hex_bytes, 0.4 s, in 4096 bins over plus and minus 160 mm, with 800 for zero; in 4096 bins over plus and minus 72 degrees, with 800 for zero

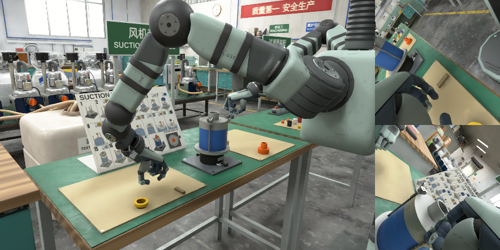R 162 232 1005, -30 95 0, -95 -30 -1, 0, tips 17 36 68, 16 29 100, 5 37 62, -8 34 56. L -91 359 708, 0 100 0, -75 0 -66, 15, tips 14 -20 90, 14 -59 92, 6 -37 63, -8 -34 55. Base. Camera 416, 0 26 97, 100 -1 0

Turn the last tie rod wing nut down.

7AD8BC83C800800800FFF8008008007EE84F8248008008008008008007FE807804800800800CE2800800800800800800800800800800800800800800800
